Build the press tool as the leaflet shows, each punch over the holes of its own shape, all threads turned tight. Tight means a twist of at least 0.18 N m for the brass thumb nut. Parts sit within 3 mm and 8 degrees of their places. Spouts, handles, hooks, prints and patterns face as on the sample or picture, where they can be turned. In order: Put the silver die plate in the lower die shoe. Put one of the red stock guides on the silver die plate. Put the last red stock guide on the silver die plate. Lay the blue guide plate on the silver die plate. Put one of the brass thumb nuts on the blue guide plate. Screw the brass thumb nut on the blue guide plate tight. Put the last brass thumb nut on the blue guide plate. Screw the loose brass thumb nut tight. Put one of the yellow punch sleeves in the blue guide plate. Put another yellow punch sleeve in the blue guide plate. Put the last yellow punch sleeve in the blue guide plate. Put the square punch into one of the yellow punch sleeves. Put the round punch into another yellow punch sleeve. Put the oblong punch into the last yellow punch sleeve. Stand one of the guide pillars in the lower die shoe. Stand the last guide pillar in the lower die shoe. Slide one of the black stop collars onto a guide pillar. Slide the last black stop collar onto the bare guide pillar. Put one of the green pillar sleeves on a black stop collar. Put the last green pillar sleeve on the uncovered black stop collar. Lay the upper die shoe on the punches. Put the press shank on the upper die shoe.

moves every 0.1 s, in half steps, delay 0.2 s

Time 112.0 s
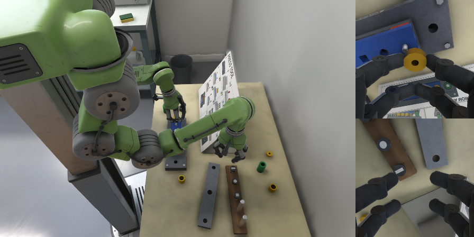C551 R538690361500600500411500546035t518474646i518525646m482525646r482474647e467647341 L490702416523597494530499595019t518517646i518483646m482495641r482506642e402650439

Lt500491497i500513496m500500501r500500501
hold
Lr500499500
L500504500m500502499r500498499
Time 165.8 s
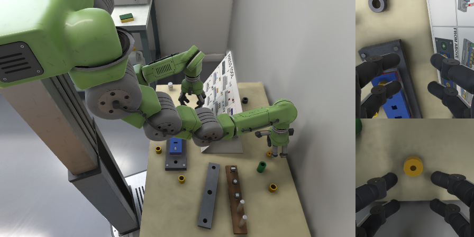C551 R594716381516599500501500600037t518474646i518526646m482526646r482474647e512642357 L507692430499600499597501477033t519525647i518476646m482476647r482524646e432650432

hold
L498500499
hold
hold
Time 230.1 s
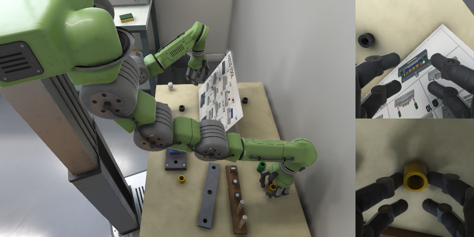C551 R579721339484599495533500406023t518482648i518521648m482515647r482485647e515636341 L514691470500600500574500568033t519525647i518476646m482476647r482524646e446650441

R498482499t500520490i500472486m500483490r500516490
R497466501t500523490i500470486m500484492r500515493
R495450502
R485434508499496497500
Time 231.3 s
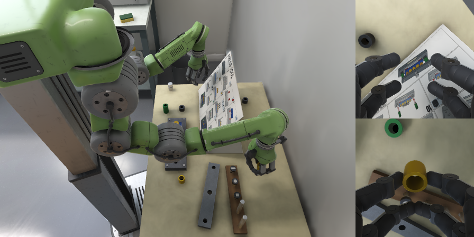C551 R560693350505600496545494411020t519483646i518519646m482505642r482494642e481641342 L514691470499600500574501568033t519525647i518476646m482476647r482524646e446650441

R400492558502474496500
R399500560503472499500
R397504559504472502500
R395508558500472504500i501469485r500515492
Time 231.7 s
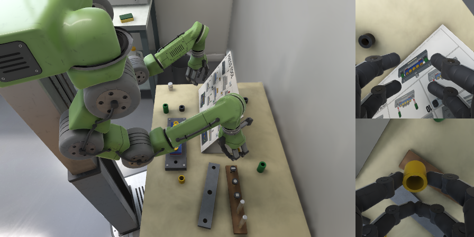C551 R537688364516599499561489421020t519483646i518519646m482505642r482494642e454643337 L514691470500600500574501568033t519525647i518476646m482476647r482524646e446650441

R395512558497472505500i501469485
R398520557494472511500i501469485
R401530559490472515500i502469485
R404538558486470518500i502469485
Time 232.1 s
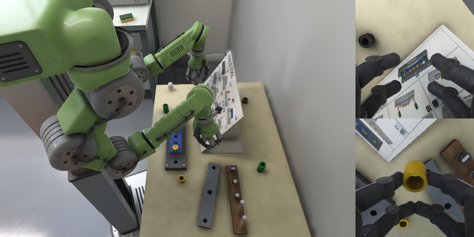C551 R517689376515599501574489434020t519483646i518519646m482505642r482494642e447642330 L514691470500600500574501568033t519525647i518476646m482476647r482524646e446650441

R408542556483470520500i502469485
R418540550483474520500i502469485
R430534543485478519500i502469485
R448526530492484516500i502469485
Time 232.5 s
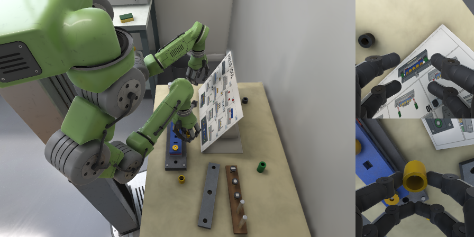C551 R496697388504600492588493452020t519483646i518519646m482505642r482494642e452642329 L514691470500600500574500568033t519525647i518476646m482476647r482524646e446650441

R466516518497490510500i502469485
R483508507499496506500i502469485
R493502501i502469485
Ri502469485
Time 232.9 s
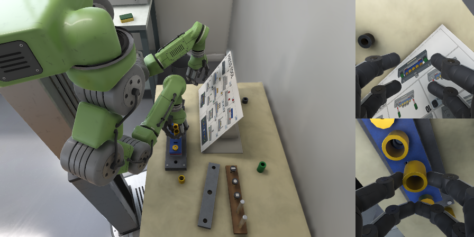C551 R485702395495599484593499464020t519483646i518519646m482505642r482494642e457643334 L514691470500600500574500568033t519525647i518476646m482476647r482524646e446650441

Rt499522490i502469485
Ri502469485
R498504499i503469485
R498506499i503469485
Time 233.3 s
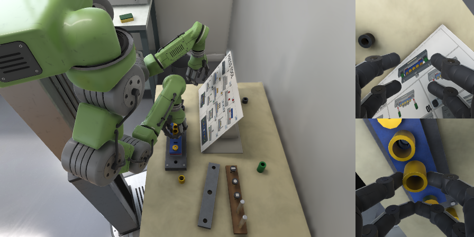C551 R484702395494598484593500464020t519483646i518519646m482505642r482494642e457643335 L514691470500600500574500568033t519525647i518476646m482476647r482524646e446650441

R500510500i503469485
R500514500502500501500i503469485
R498512499i503469485
R499506497i503469485
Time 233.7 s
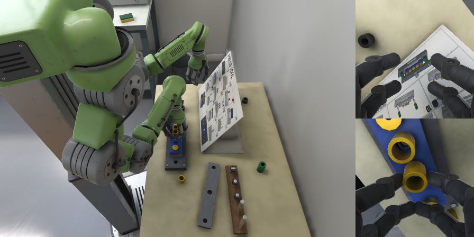C551 R484704395494598484593500464020t518483646i518519646m482505642r482494642e457643335 L514691470500600500574500568033t519525647i518476646m482476647r482524646e446650441

R498502499i503469485
Ri503469485
Ri503469485
Ri503469485
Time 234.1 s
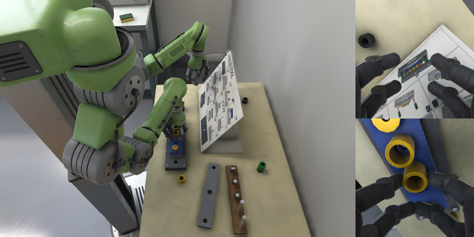C551 R484706395493599484593501464020t518483646i518519646m482505642r482494642e457644335 L514691470500600500574500568033t519525647i518476646m482476647r482524646e446650441

Ri502469485
Ri502469485
Ri502469485
Ri502469485
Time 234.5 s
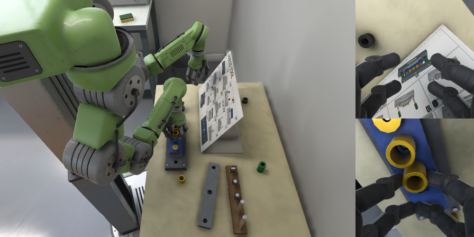C551 R484706395493599484593501464020t518483646i518519646m482505642r482494642e457644335 L514691470500600500574500568033t519525647i518476646m482476647r482524646e446650441

Ri502469485
Ri502469485
Ri502469485
Ri502469485
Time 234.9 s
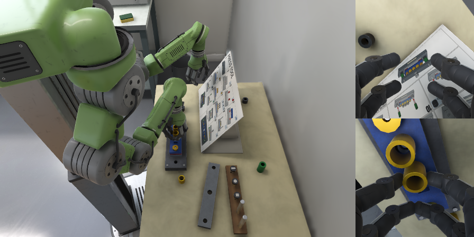C551 R484706395493599484593501464020t518483646i518519646m482505642r482494642e457644335 L514691470500600500574500568033t519525647i518476646m482476647r482524646e446650441

Ri502469485
Ri502469485
Rt500513495i502481493m500490496r500509496 L496500503500496500500
R499498497t500502499i500496499m500498499r500502499 L490500515500488500500
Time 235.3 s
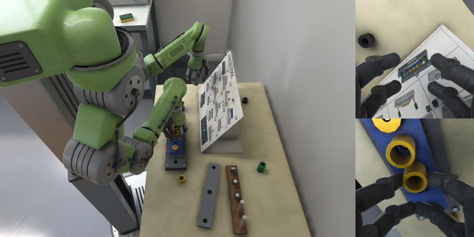C551 R484706395493599484593501464020t518483646i518519646m482505642r482494642e457644335 L514691470500600500574500568033t519525647i518476646m482476647r482524646e446650441

Rt500499500i500501500m500501500r500499500 L483498527501478498500
R498498499t500499500i500501500m500501500r500499500 L477498540501470498500
Rt500499500i500501500m500502500r500498500 L475498543500468500500
Rt500498500i500502500m500502500r500498500 L478498538500470500500
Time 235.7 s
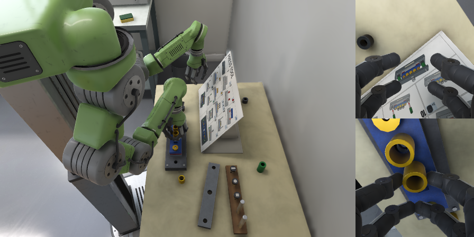C551 R485706395493599485593501464024t518481647i518521647m482507642r482493642e457644334 L511691474500600500565500576033t519525647i518476646m482476647r482524646e445651442

Rt500492500i500507500m500512502r500489502 L486498527500480500500
Rt500492500i500507499m500515503r500485503 L494498512502490501500
R499496497t501495500i500504499m500515503r500485503
R499490497i500501500m500510502r500490502
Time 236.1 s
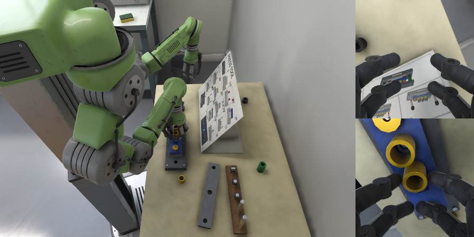C551 R484706395493599484593501464029t518478647i518523647m482510643r482490643e457644334 L508691481500600499550500586033t519525647i518476646m482476647r482524646e445651444

R499482497m500506501r500494502
R500472496498504499500r500497501
R507464490499514497500
R518466482498530495500r500499500
